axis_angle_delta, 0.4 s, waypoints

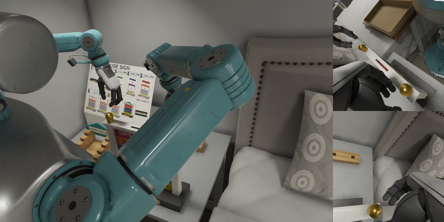R 477 -49 1130, -30 16 -94, 83 -45 -34, 42, tips 15 18 124, 24 75 125, 6 76 125. L 430 225 1133, -1 33 -95, -8 94 33, 28, tips 15 -25 125, 24 -68 126, 6 -68 126. Base. Camera -51 -478 1613, 63 55 -55, 63 -78 -6

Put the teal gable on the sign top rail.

right position: 0.0 0.0 0.0; gripper: 4.3; thumb: 0.0 0.0 0.0; index: 0.0 0.0 0.0; middle: 0.0 0.0 0.0
left position: 3.5 6.6 -4.0; rotation: -0.15 -0.19 0.97 28.2; gripper: 1.7; thumb: 0.0 -0.6 0.0; index: -0.1 0.5 0.0; middle: 0.0 0.5 0.0
base: 0.0 0.0 0.0
